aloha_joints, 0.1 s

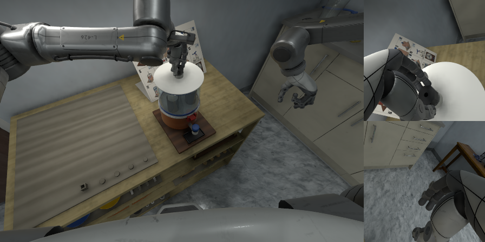R joints 91 78 -109 99 -93 96 -24, 490 -466 205, 0 0 -100, -51 -86 0, 42, tips 14 22 134, 26 79 135, 7 80 135, -11 44 71. L joints 83 39 -71 120 55 -80 77, 594 -44 316, -2 0 -100, -92 40 1, 33, tips 14 -24 134, 26 -73 136, 7 -73 135, -11 -43 71. Torso joints 779. Base. Head -6 55. Camera 128 -10 666, 56 -5 -83, -10 -100 0
[1.445, 0.687, -1.244, 2.101, 0.959, -1.394, 1.341, 0.32, 0.014, -0.024, 0.134, 0.026, -0.073, 0.136, 0.007, -0.073, 0.135, -0.011, -0.043, 0.071, 1.588, 1.370, -1.903, 1.734, -1.632, 1.670, -0.418, 0.40, 0.014, 0.022, 0.134, 0.026, 0.079, 0.135, 0.007, 0.080, 0.135, -0.011, 0.044, 0.071, 0.779, 0.000, 0.000, 0.000, -0.100, 0.969]

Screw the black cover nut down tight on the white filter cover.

[1.423, 0.757, -1.210, 2.049, 1.161, -1.103, 0.790, 0.13, 0.015, -0.039, 0.131, 0.025, -0.068, 0.134, 0.007, -0.068, 0.133, -0.011, -0.043, 0.069, 1.585, 1.370, -1.905, 1.732, -1.634, 1.665, -0.420, 0.41, 0.014, 0.021, 0.134, 0.026, 0.079, 0.135, 0.006, 0.080, 0.135, -0.011, 0.044, 0.071, 0.780, 0.000, 0.000, -0.001, -0.100, 0.967]
